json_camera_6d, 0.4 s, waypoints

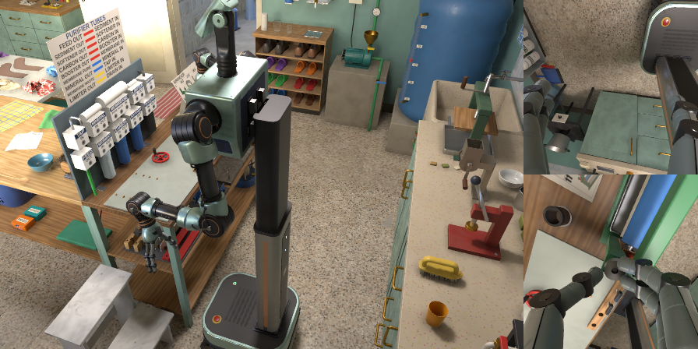R -305 -421 2238, 0 78 63, 98 -12 15, 17, tips 0 -17 146, 12 15 146, -12 18 147. L -374 314 1567, 29 89 35, 38 -45 81, 126, tips 0 75 145, 12 -74 147, -12 -74 147. Base. Camera 1293, -1 -78 -62
{"right": {"position": [-0.305, -0.421, 2.238], "rotation": [-0.194, -0.616, 0.764, 0.981, -0.124, 0.150], "gripper": 0.017, "thumb": [0.000, -0.017, 0.146], "index": [0.012, 0.015, 0.146], "middle": [-0.012, 0.018, 0.147]}, "left": {"position": [-0.374, 0.314, 1.567], "rotation": [-0.876, 0.104, 0.470, 0.382, -0.446, 0.810], "gripper": 0.126, "thumb": [0.000, 0.075, 0.145], "index": [0.012, -0.074, 0.147], "middle": [-0.012, -0.074, 0.147]}, "base": [0.000, 0.000, 0.000]}

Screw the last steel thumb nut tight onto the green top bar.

{"right": {"position": [-0.302, -0.415, 2.245], "rotation": [0.547, -0.524, 0.653, 0.837, 0.333, -0.434], "gripper": 0.025, "thumb": [0.000, -0.017, 0.146], "index": [0.012, 0.033, 0.151], "middle": [-0.012, 0.015, 0.146]}, "left": {"position": [-0.374, 0.313, 1.567], "rotation": [-0.876, 0.105, 0.470, 0.381, -0.444, 0.811], "gripper": 0.126, "thumb": [0.000, 0.075, 0.145], "index": [0.012, -0.074, 0.147], "middle": [-0.012, -0.074, 0.147]}, "base": [0.000, 0.000, 0.000]}
